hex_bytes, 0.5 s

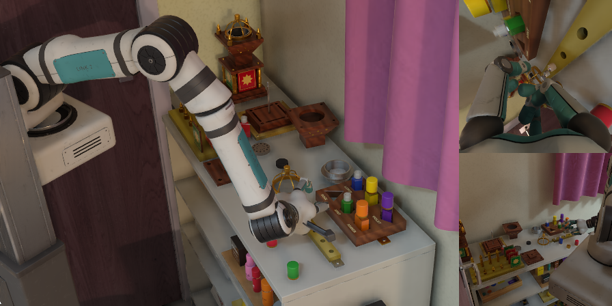R 95 1054 1336, 34 50 80, -94 27 23, 30, tips 0 -26 147, -22 7 87, -9 -14 111, -16 21 147, -39 -13 146. Base. Camera 1115, -4 55 83, 100 8 0

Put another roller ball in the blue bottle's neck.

9418638BD812806810CC0800800800800800800800800800800800800800800800800800800
